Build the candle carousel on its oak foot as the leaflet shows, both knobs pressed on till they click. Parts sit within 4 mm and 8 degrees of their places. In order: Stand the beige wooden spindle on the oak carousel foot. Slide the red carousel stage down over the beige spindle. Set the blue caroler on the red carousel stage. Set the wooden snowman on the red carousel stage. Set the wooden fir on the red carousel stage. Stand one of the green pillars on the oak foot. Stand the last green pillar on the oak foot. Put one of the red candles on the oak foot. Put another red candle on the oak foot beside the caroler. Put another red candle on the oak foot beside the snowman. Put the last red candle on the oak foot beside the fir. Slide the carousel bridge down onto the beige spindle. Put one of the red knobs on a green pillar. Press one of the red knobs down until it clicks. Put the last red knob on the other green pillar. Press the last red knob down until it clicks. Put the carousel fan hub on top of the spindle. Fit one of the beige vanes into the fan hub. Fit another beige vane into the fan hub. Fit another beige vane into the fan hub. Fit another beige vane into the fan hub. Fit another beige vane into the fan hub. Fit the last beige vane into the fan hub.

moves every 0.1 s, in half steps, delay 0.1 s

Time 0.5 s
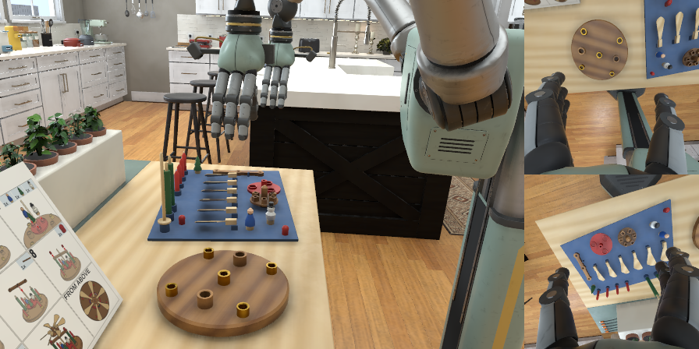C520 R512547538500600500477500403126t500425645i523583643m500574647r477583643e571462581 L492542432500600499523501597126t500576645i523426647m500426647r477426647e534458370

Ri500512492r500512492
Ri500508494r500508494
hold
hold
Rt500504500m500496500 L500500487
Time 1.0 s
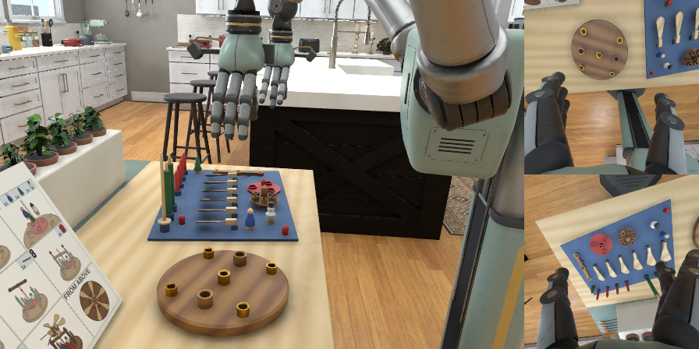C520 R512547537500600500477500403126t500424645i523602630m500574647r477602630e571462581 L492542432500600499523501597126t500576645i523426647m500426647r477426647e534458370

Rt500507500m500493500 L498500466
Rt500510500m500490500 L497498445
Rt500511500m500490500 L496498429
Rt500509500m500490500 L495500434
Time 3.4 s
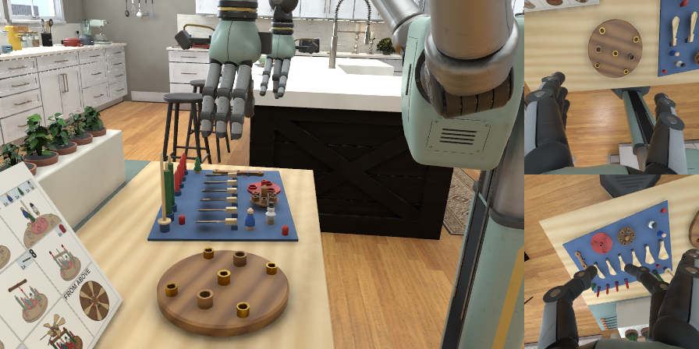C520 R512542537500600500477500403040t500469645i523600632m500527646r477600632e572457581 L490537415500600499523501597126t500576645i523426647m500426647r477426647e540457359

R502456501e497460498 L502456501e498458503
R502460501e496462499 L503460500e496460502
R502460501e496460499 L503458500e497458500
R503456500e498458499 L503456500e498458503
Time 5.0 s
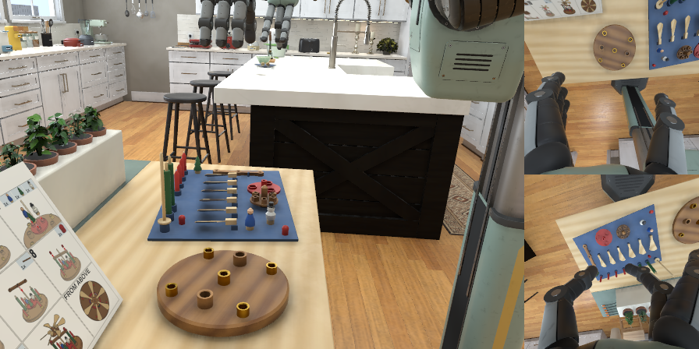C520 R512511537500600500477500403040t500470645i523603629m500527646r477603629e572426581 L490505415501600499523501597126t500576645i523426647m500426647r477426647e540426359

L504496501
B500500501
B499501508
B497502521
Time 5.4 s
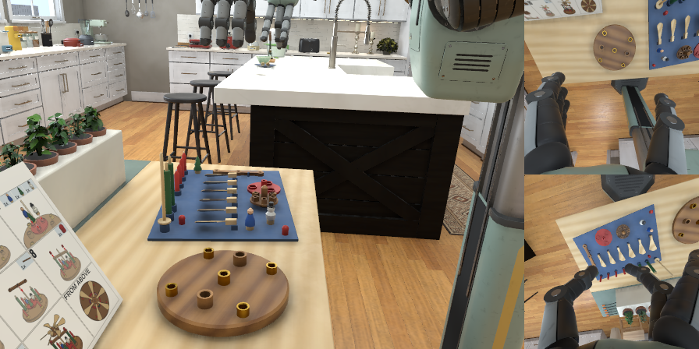C520 R512510537500600500477500403040t500470645i523603629m500527646r477603629e572425581 L490505415500600499523501597126t500576645i523426647m500426647r477426647e540426359

B495503535
B494503548
B493504558
B491505567
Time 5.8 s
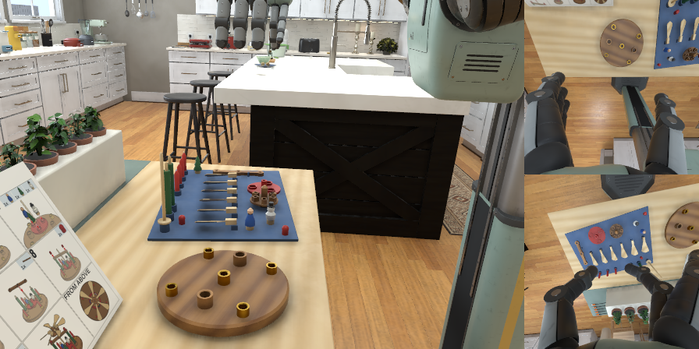C520 R508511529500600500484500401040t500470645i523603629m500527646r477603629e562425576 L495505405501600499515501599126t500576645i523426647m500426647r477426647e552426351

B490506571
L503498500 B491505571
B491505569
B492505564
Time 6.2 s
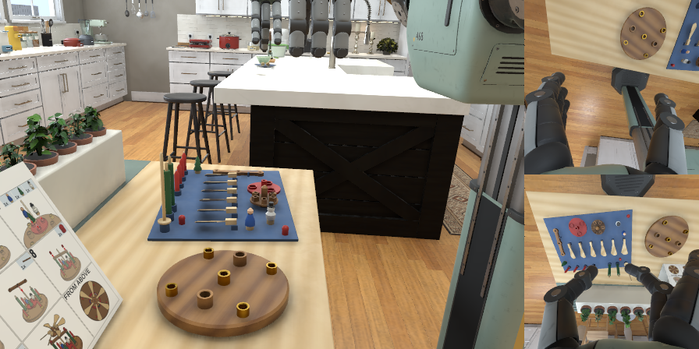C520 R500510500500600500508500400040t500470645i523603629m500527646r477603629e543425560 L516505377501600500492501600126t500576645i523426647m500426647r477426647e581426339

B493504556
B494503544
B496502531
B498501516
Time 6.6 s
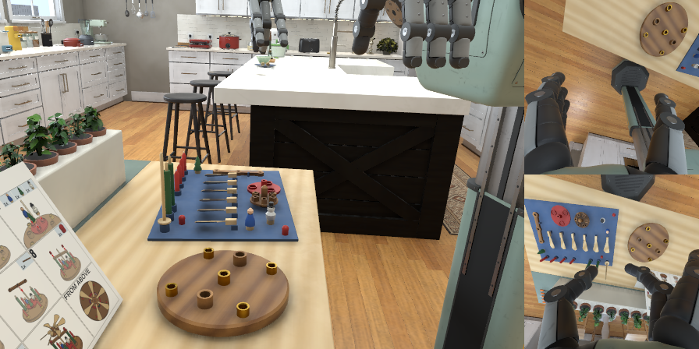C520 R498510479500600500524500403040t500470645i523603629m500527646r477603629e531425545 L535505360501600500475500597126t500576645i523426647m500426647r477426647e605426334

hold
hold
hold
hold
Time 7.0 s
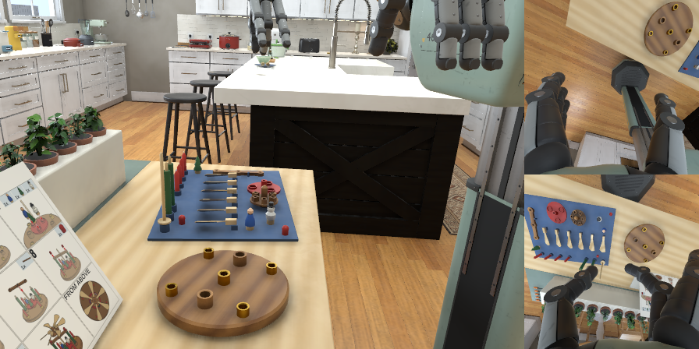C520 R498510476500600500527500404040t500470645i523603629m500527646r477603629e529425543 L538505358501600500473501596126t500576645i523426647m500426647r477426647e609426333

hold
R489492501t500502500m500498500
R466492504498498503500t500506500m500495500
R436508509496494505500t500505500
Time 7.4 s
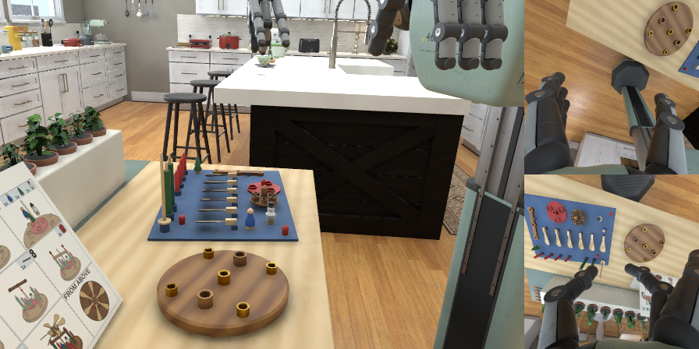C520 R497510476500600500527500404039t500470645i523603629m500527646r477603629e529425543 L539505358501600500473501596126t500576645i523426647m500426647r477426647e609426333

R411526510496492509500t500505500m500495500
R397538509494490511500t500505500m500495500e469524484
R393544511494488511500t500505500m500495500
R396548511493490512500t500504499i500499501m500495499r500499501e458548493
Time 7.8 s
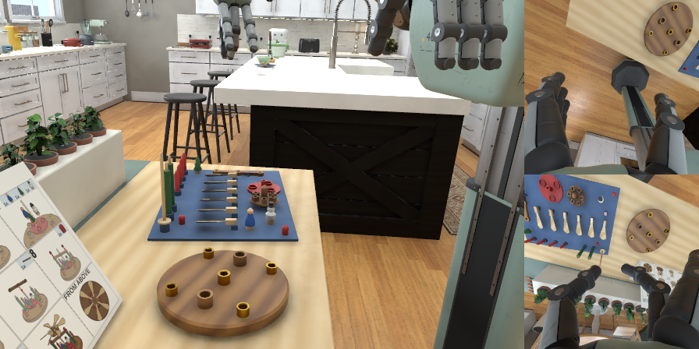C520 R479515477495600496533498406028t500476645i523603629m500521646r477603629e524429540 L538505358501600499473501596126t500576645i523426647m500426647r477426647e609426333

R399554511493490512500t500512496i500495504m500483494r500495504e451564498
R409568511491490511500t500501500i500499500m500499500r500499500e453572502
R423584509491490511500t500506498i500498502m500492497r500498502e456582509
R440598509491490511500t500497502i500503498m500508503r500503498
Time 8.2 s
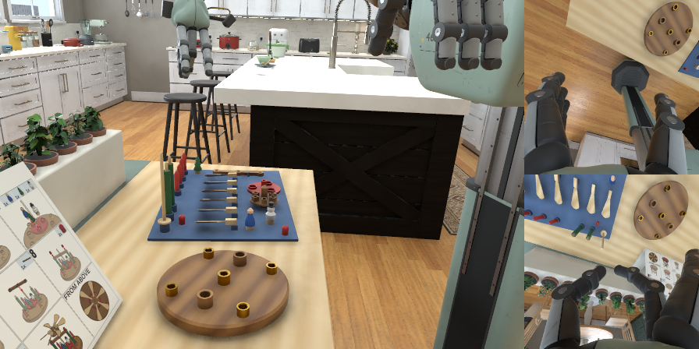C520 R456527479489599491540496409009t500484643i523600631m500510644r477600631e515441539 L539505358501600499473501596126t500576645i523426647m500426647r477426647e609426333

R455606506491490511500e471580515
R472608504494492508500e473580509
R486602502496498505500e477566497
R494584501
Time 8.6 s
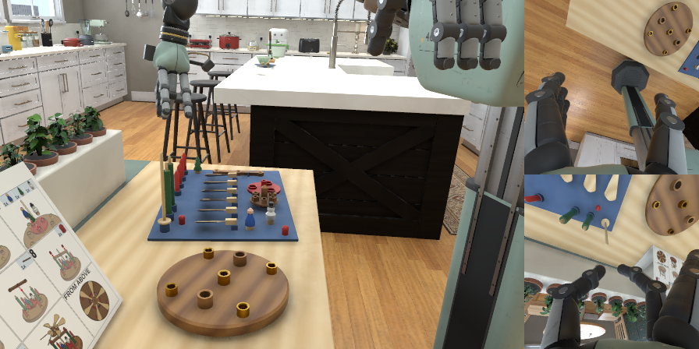C520 R445550480484598485547494412018t500482645i523603629m500517646r477603629e508458542 L538505358501600499473501596126t500576645i523426647m500426647r477426647e609426333

R500562500t500499500
R503534500
R503516500
hold
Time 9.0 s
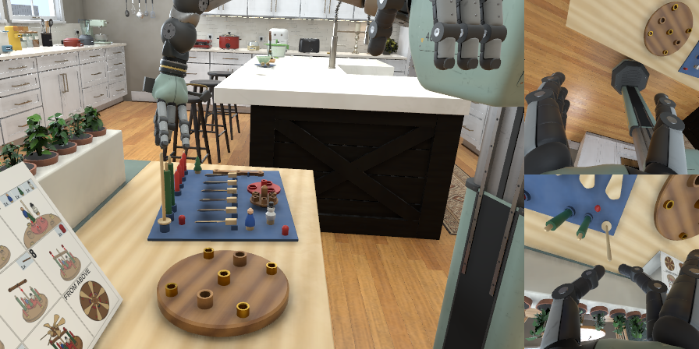C520 R444564480483597484547494412019t500481645i523603629m500518646r477603629e505466541 L538505358501600499473501596126t500576645i523426647m500426647r477426647e609426333

hold
hold
R502514501
R500530503500498500500
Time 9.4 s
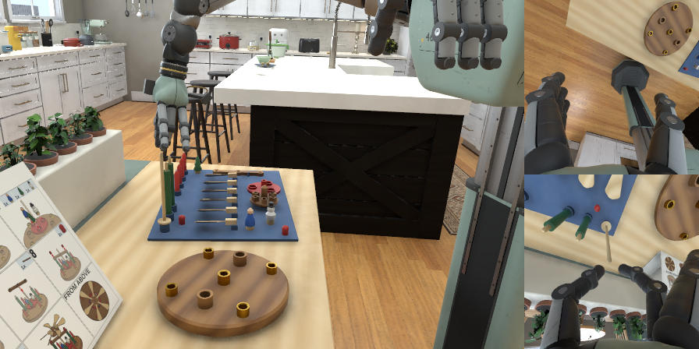C520 R444565480483597484547494412020t500480645i523603629m500518646r477603629e505467541 L539505358501600499473501596126t500576645i523426647m500426647r477426647e609426333

R502534504
R502528501
R502516501
R503504500
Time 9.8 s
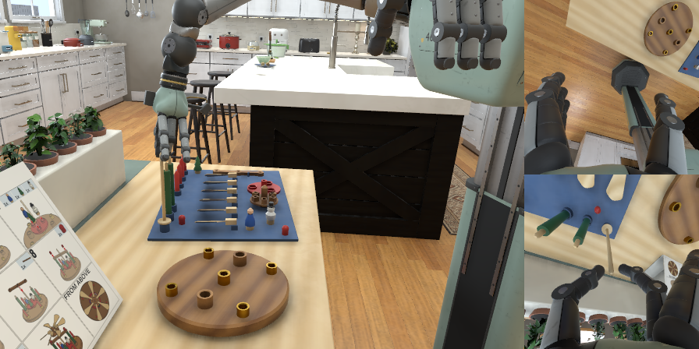C520 R444572480483597484548494412020t500480645i523603629m500518646r477603629e504470540 L538505358501600499473501596126t500576645i523426647m500426647r477426647e609426333

hold
Rt500502500m500499500
Rt500503499m500496499
Rt500507497i500498502m500489496r500498502
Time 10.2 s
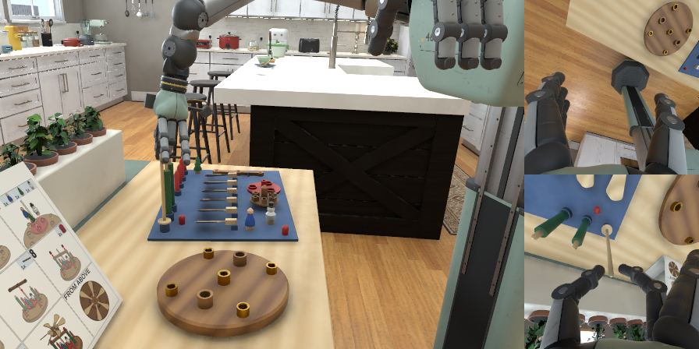C520 R444572480483597484548494412019t500481645i523603629m500518646r477603629e504471540 L539505358501600499473501596126t500576645i523426647m500426647r477426647e609426333

Rt500501500i500500499m500499500r500500499
Rt500504499i500499501m500495498r500499501
Rt500498501i500502498m500505502r500502498
Rt500498501
Ri500502498r500502498
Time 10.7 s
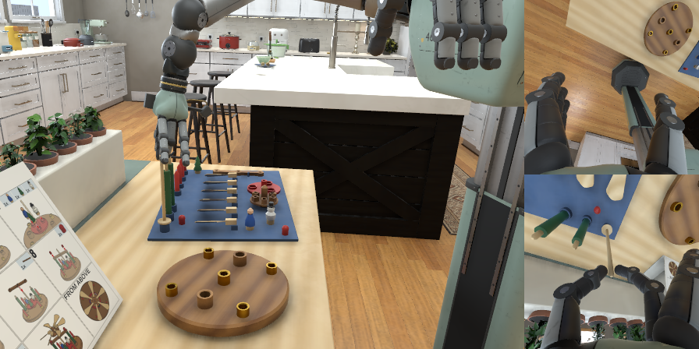C520 R444572480483597484548494412009t500485644i523600631m500512645r477600631e504471540 L538505358501600499473501596126t500576645i523426647m500426647r477426647e609426333

Ri500502498r500502498
hold
R503498502i500503497r500503497
R502500504t500501500i500502498m500499500r500502498
Rt500504500m500496500
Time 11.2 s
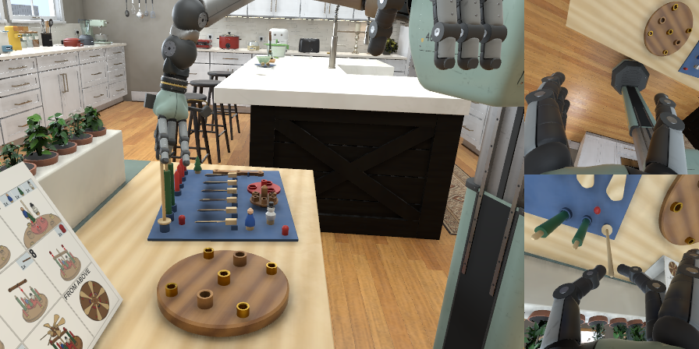C520 R444572480483597484548494412016t500483645i523600631m500516646r477600631e504471540 L538505358501600499473501596126t500576645i523426647m500426647r477426647e609426333

hold
Rt500504500m500496500
Rt500504500m500496500
Rt500504500m500496500
Rt500504500m500496500
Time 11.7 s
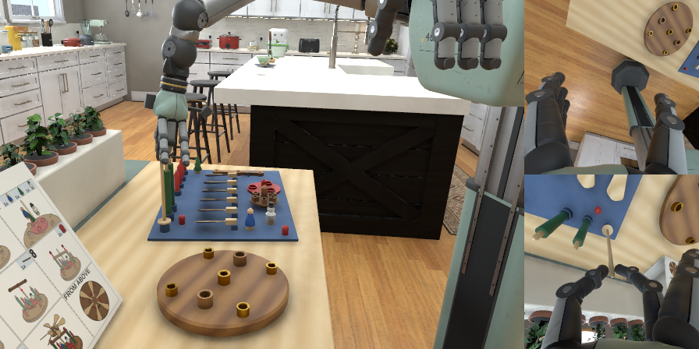C520 R444573481483597484548494412006t500487645i523600632m500511646r477600632e504471540 L538505358501600499473501596126t500576645i523426647m500426647r477426647e609426333

Rt500501499m500497499
Rt500504498i500501499m500492496r500501499
Rt500506497i500497503m500489495r500497503
Ri500494505r500494505
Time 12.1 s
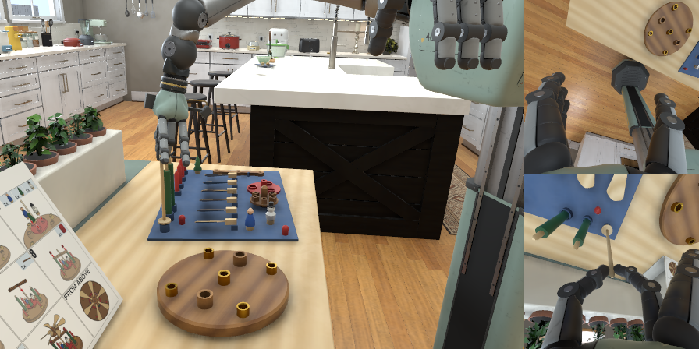C520 R444573481483597484548494412004t500488645i523599632m500510646r477599632e504471540 L538505358501600499473501596126t500576645i523426647m500426647r477426647e609426333

Rt500507497i500493505m500490496r500493505
Ri500493505r500493505
hold
Ri500494504r500494504
R503494500t500509497m500487495
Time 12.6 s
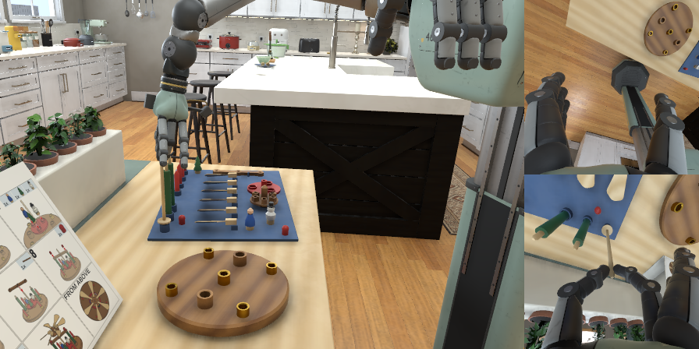C520 R444573481483597484548494412003t500488644i523591639m500509646r477591639e504471540 L538505358501600499473501596126t500576645i523426647m500426647r477426647e609426333

R503480500t500513494m500481490
R503464500t500514494m500479490
R506450495m500479489
R514440485500498500500i500499500r500499500
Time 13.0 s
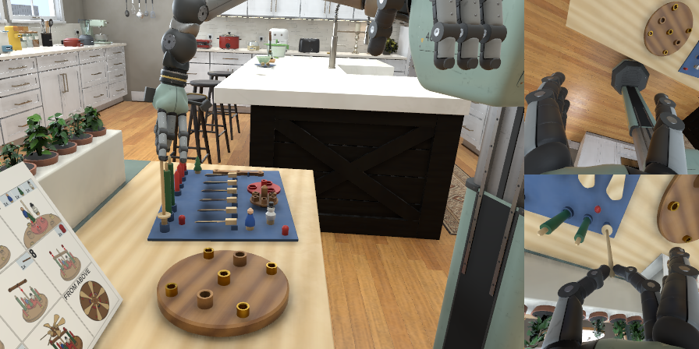C520 R444568480483597484548494412002t500489644i523586642m500509646r477586642e504469541 L538505358501600499473501596126t500576645i523426647m500426647r477426647e609426333

R535446454502488501500e502466484
R554458423502476501500i500498501r500498501e496468466
R566478407501470498500i500496502r500496502e490480454
R571492401501470498500e487490447
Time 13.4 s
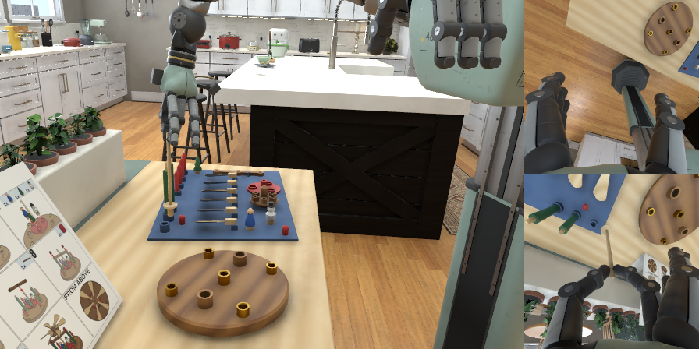C520 R452557468484597483558495419002t500489644i523585642m500509646r477585642e505462538 L539504358501600499473501596126t500576645i523426647m500426647r477426647e609426333

R571500401500470500500e487494442
R571502401498470499500i500497501r500497501e487496437
R571504401498470499500e488500430
R571504403500472500500e490502427
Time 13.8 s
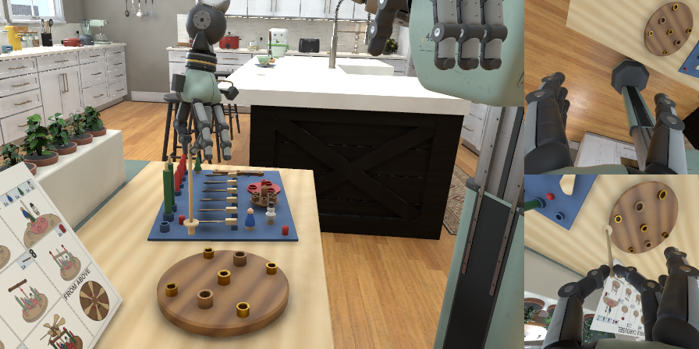C520 R468558446489597480575495434002t500489644i523580644m500509646r477580644e503460526 L538505358501600499473501596126t500576645i523426647m500426647r477426647e609426333

R570504405500472500500i500498501r500498501e493502424
R564502413498472499500e496502429
R551502430498478499500
R536502452499486502500
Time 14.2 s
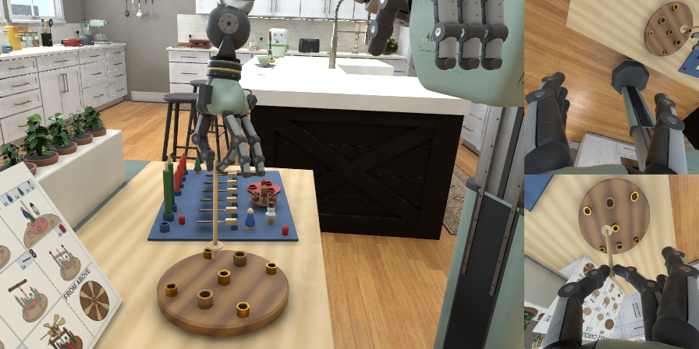C520 R482559426494597478587495451002t500489644i523578645m500509646r477578645e501460510 L539505358501600500473501596126t500576645i523426647m500426647r477426647e609426333

R521502476499492502500
R509504494
hold
hold
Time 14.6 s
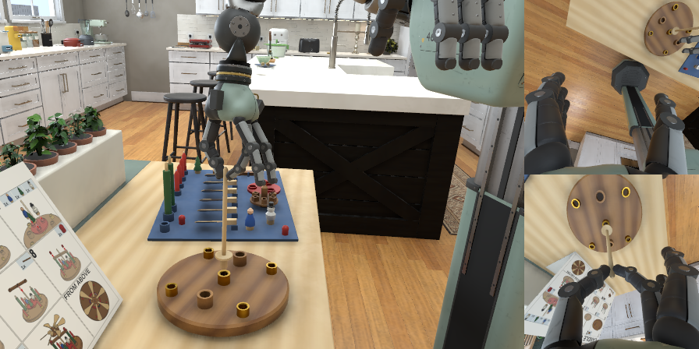C520 R485560421494597478589495455002t500489644i523578645m500509646r477578645e501461504 L539505358501600500473501596126t500576645i523426647m500426647r477426647e609426333

R500498503
hold
R500500503
R500504507500500497500
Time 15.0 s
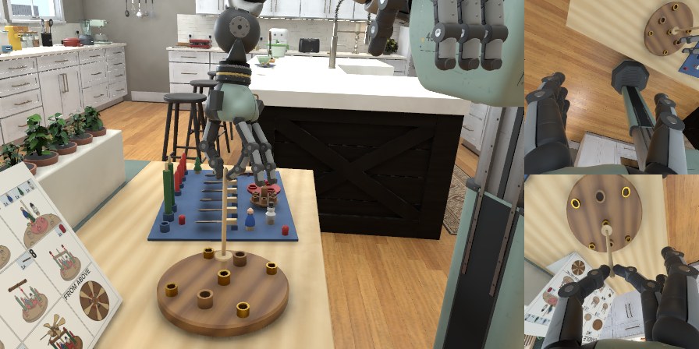C520 R485560421494597478589495455002t500489644i523578645m500509646r477578645e501461504 L539505358501600500473501596126t500576645i523426647m500426647r477426647e609426333

R496510512498500496500
R497510510
R499506504
hold
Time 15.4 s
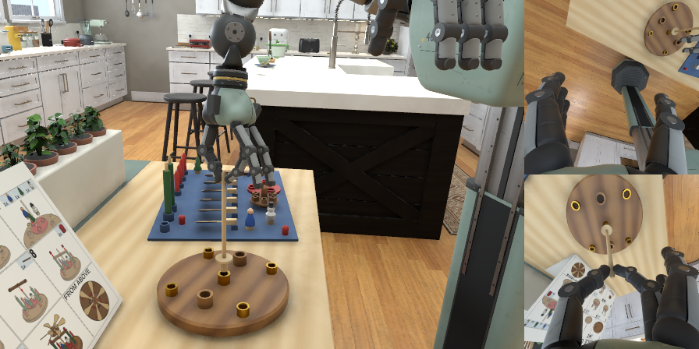C520 R484562422496597477589493455002t500489644i523578645m500509646r477578645e501462506 L538505358501600500473501596126t500576645i523426647m500426647r477426647e609426333

hold
R503498502
hold
hold
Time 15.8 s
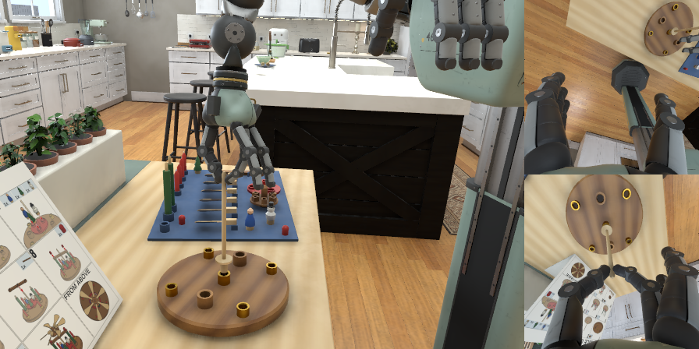C520 R485562422496597477589493455002t500489644i523578645m500509646r477578645e501463506 L539505358501600500473501596126t500576645i523426647m500426647r477426647e609426333

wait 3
R500498503
hold
R502498504
hold
hold
R502504501
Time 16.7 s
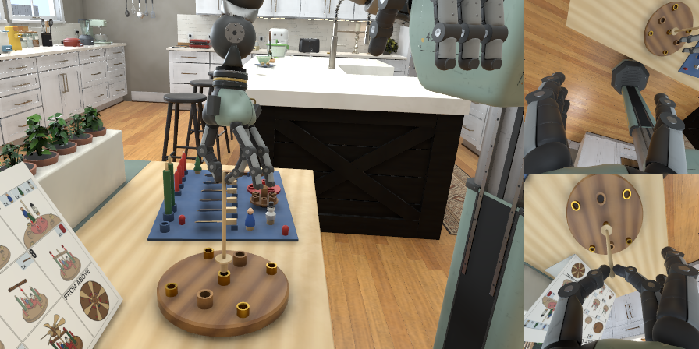C520 R484562422496597477589493455002t500489644i523578645m500509646r477578645e501463506 L539505358501600500473501596126t500576645i523426647m500426647r477426647e609426333

R502510501
R503512502
R502510504
R502506504
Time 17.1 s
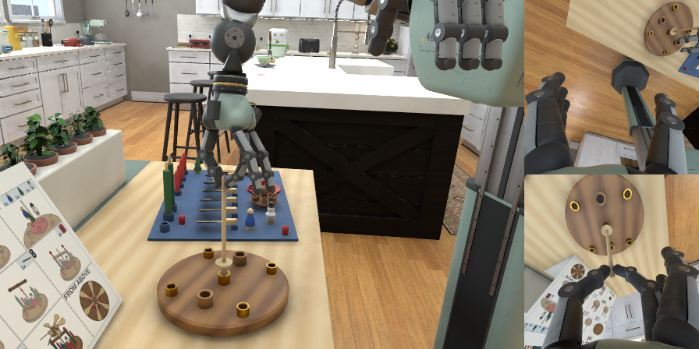C520 R485564422496597477589493455002t500489644i523578645m500509646r477578645e500464506 L539505358501600500473501596126t500576645i523426647m500426647r477426647e609426333

hold
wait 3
R502506501t500521489i500502499m500469481r500502499
R503514500t500527483m500461472
R504516501t500528483i500501499m500460471r500501499
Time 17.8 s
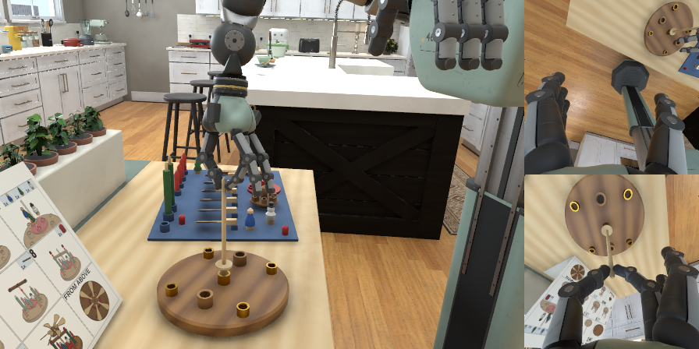C520 R484566422496597477589493455002t500490644i523578645m500509646r477578645e500465505 L539505358501600500473501596126t500576645i523426647m500426647r477426647e609426333

R503512502t500521488m500468480
R502506504502500501500t500507497i500499500m500488495r500499500
Rt500499500m500500501
Rt500499500m500501500
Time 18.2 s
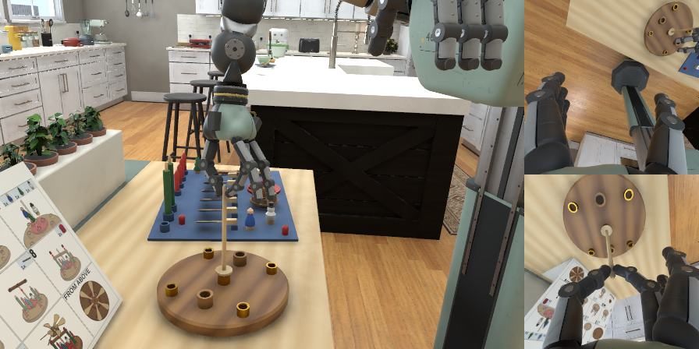C520 R485568422496597478589493455001t500490644i523578644m500509646r477578644e500467504 L539505358501600500473501596126t500576645i523426647m500426647r477426647e609426333

Rt500499500
Rt500499500m500500499
Rt500497500m500502499
R502498501t500496500m500503499
Rt500496500
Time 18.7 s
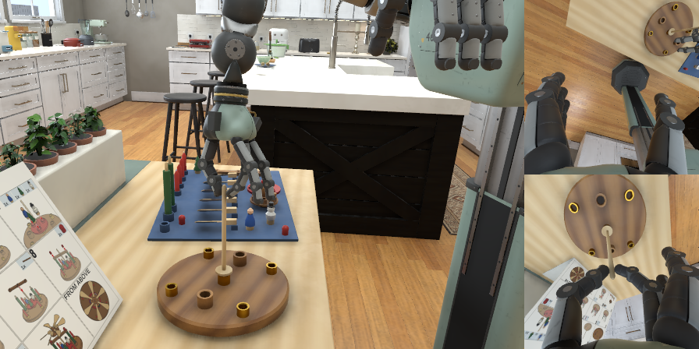C520 R485569422496597478589494455007t500487644i523578645m500512646r477578645e500467504 L538505358501600500473501596126t500576645i523426647m500426647r477426647e609426333

Ri500510495m500502500r500510495
Ri500516491m500502501r500516491
hold
Ri500512492r500512492
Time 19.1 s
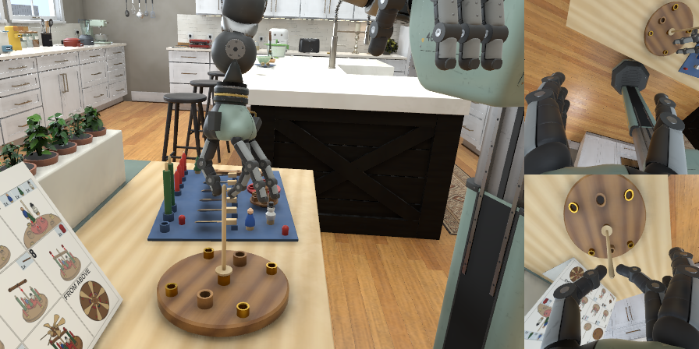C520 R485568422496597478589494455013t500484644i523589639m500515646r477589639e500466504 L539505358501600500473501596126t500576645i523426647m500426647r477426647e609426333

Ri500509494r500509494
Ri500507494r500507494
R500496503t500497500i500505496m500502500r500505496
R500480503t500496500i500503497m500503500r500503497
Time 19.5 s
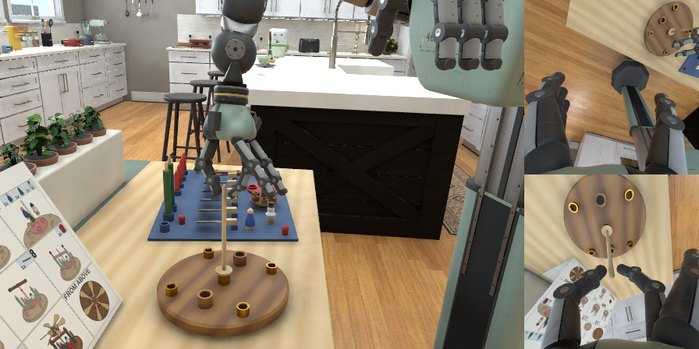C520 R485568422496597478589494455014t500484644i523599632m500515646r477599632e500466504 L539505358501600500473501596126t500576645i523426647m500426647r477426647e609426333

R502464507498498499500t500497500i500503498m500502500r500503498
R507464533497492500500t500495500m500505500e504474534
R510478563496484502500t500495500m500506500 L502498504
R512502593493474502500m500505500
